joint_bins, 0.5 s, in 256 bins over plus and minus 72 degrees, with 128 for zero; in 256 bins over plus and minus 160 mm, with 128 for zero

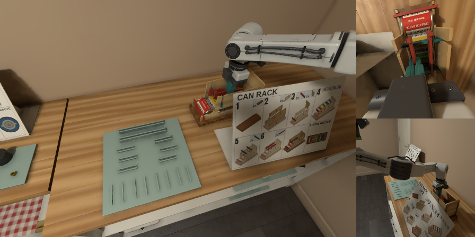R joints 60 86 -106 85 87 -74 -57, 877 -253 145, 0 0 -100, 99 -12 0, 5. Torso joints 574. Base. Camera 510 162 609, 56 -27 -79, -43 -90 0

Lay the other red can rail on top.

127 126 126 126 126 130 128 1 130 128 128 128
